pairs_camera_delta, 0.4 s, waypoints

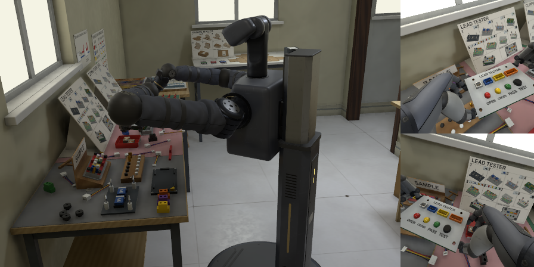R -245 -77 1678, 0 100 -7, -99 0 12, 30, tips 14 16 124, 15 78 125, 6 43 74, -10 40 66, -22 39 60. L -265 -16 1516, 10 70 71, 99 0 -13, 30, tips 15 -16 124, 15 -78 125, 7 -43 74, -10 -40 66, -21 -39 59. Base. Camera 659, -4 -94 -35

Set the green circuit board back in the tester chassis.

R: position x=+0 y=+0 z=-4 rotation rx=-0.2 ry=-0.2 rz=+0.1 grip=+1 thumb thumb_x=+5 thumb_y=+0 thumb_z=+1 index index_x=+1 index_y=+0 index_z=-1 middle middle_x=+0 middle_y=+0 middle_z=-1 ring ring_x=+0 ring_y=+0 ring_z=+0 little little_x=+0 little_y=+0 little_z=+0 | L: position x=+1 y=-2 z=+2 rotation rx=+0.3 ry=+0.0 rz=+0.1 grip=+1 thumb thumb_x=+5 thumb_y=+0 thumb_z=+0 index index_x=+1 index_y=-1 index_z=+1 middle middle_x=+0 middle_y=+0 middle_z=-1 ring ring_x=+0 ring_y=+0 ring_z=+0 little little_x=+0 little_y=+0 little_z=+0 | base forward=+0 left=+0 turn_left=+2.9
